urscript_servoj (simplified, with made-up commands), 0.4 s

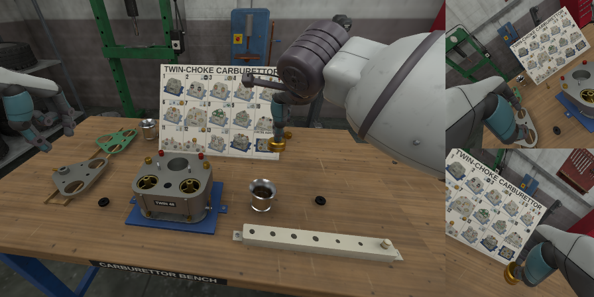R joints 129 48 -84 98 61 -74 56, 876 -212 993, 8 0 -100, 100 -4 8, 0, tips 21 43 153, 24 69 155, 9 55 79. L joints 128 65 -72 120 72 -85 52, 702 279 1045, 0 1 -100, -100 3 0, 23, tips 21 -28 154, 23 -88 155, 8 -54 93. Torso joints 302. Camera 385 -147 1284, 80 14 -59, 16 -99 -1
right: servoj([2.2574, 0.8378, -1.4670, 1.7183, 1.0575, -1.2876, 0.9708])
right: rq_move(255)
right: set_thumb([0.021, 0.043, 0.153])
right: set_index([0.024, 0.069, 0.155])
right: set_middle([0.009, 0.055, 0.079])
left: servoj([2.2368, 1.1399, -1.2628, 2.0890, 1.2531, -1.4788, 0.8998])
left: rq_move(206)
left: set_thumb([0.021, -0.028, 0.154])
left: set_index([0.023, -0.088, 0.155])
left: set_middle([0.008, -0.054, 0.093])
set_torso([0.302])

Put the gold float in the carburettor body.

right: servoj([2.3127, 0.7706, -1.4605, 1.8656, 1.0883, -1.3907, 1.0908])
right: rq_move(254)
right: set_thumb([0.025, 0.056, 0.149])
right: set_index([0.027, 0.056, 0.151])
left: rq_move(205)
left: set_index([0.022, -0.088, 0.155])
